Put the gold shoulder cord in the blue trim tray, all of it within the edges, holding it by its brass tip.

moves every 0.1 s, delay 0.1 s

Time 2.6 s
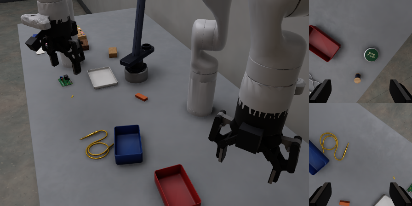C536 R433606430500600500416500555085e411496499 L540606335500600500584500445085e529497407

hold
R495500503 L496501504500504500500
R488500508 L490503509500511500495
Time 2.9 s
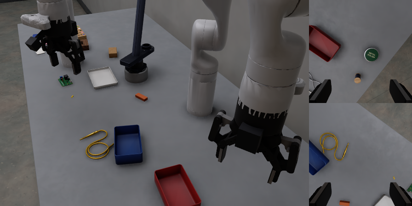C536 R433606430500600500416500555085e411496499 L539606335500600500583500444085e529497407

R478500514 L481506516500520500500
R469500520 L475509524500528500491
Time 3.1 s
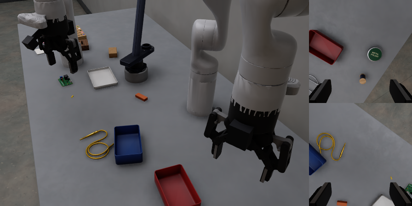C536 R430606432500600500416500555085e410495501 L536607338500600500576500435082e529496409

R463499524 L470510528500533500500
R461499526 L469509529499535500496
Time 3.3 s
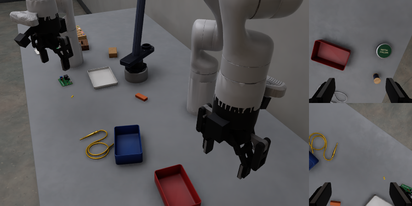C536 R422606437500600500416500555085e407493505 L530609344500600500559500419076e529495412

R461500526 L467510530500535500500
R462500524 L467510530500535500496
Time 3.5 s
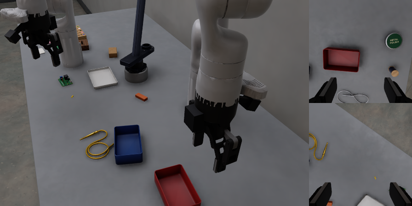C536 R413606443500600500416500555085e403491512 L523611350500600500534500406072e529493417

R468500521 L468511530500535500500
R476499515 L469510529499534500496
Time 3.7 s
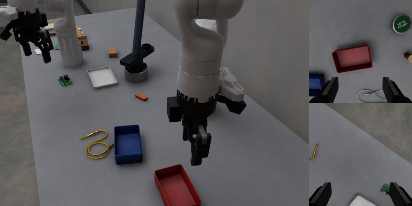C536 R405606449500600500416500555085e401489517 L516614357500600500507500400068e529491421

R486500509 L468511530500535500500
L468511530500535500497
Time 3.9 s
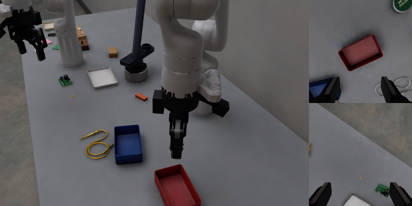C536 R401606452500600500416501555085e399488521 L509616364500600500480500402064e528490424

L468512530500535500500
L468513530500535500497
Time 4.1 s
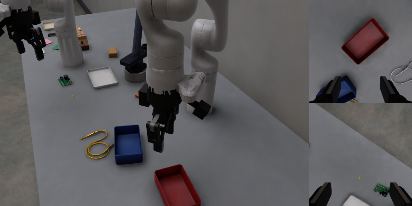C536 R400606452500600500416500555085e399488521 L500620372500600500447500415061e527490426

L468513530500535500500
L468513529500534500496
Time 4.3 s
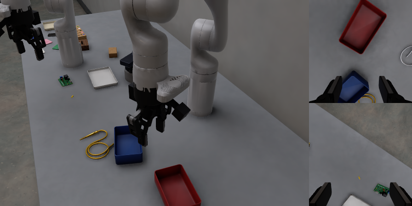C536 R400606452500600500416500555085e399488521 L494622377500600500431500428058e527490427

R500500500 L468514529500534500500
L468515530500535501497e492503493
